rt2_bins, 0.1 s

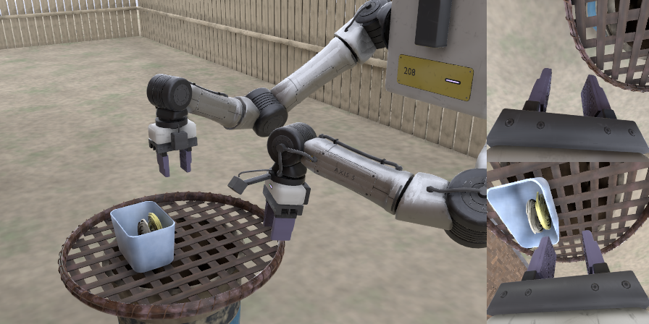R 630 -225 613, 1 0 -100, -100 -3 -1, 40. L 527 45 559, 16 -5 -99, -28 -96 0, 45. Camera 992 780 1052, -44 -82 -38, -88 48 -3

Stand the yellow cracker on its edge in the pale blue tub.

0 128 128 128 128 128 128 145 128 128 128 128 128 128 133
